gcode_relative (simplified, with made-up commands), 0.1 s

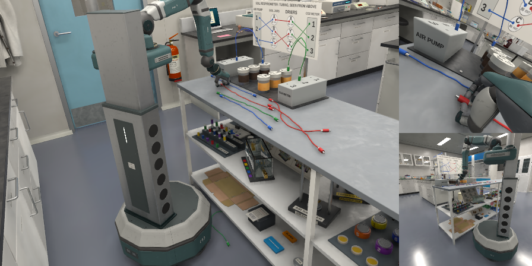R 569 -93 795, 15 23 -96, 83 -55 0, 4, tips 18 33 106, 18 59 107, 6 44 72. Base. Camera -1040 -1136 1437, 71 55 -44, 58 -81 -8

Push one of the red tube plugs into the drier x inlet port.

G91 G1 X0.6 Y0.9 Z0.0 A2.0 B-1.5 C-2.5 S0.7
M100 (middle) 0.0 0.0 -1.1
